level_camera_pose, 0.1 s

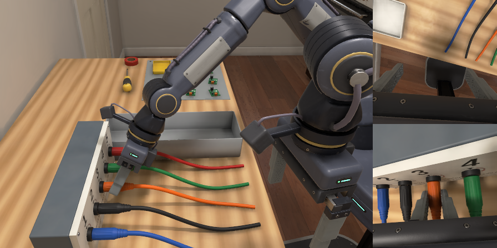R -148 509 475, -45 84 -31, -4 33 94, 21. L 159 345 288, 0 100 0, -24 0 97, 110. Camera 591, 1 58 81, 100 -1 0
R463627369455584469496533594021 L540586322500600500476500597110

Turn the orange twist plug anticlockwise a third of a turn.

R463627368454587483495516599000
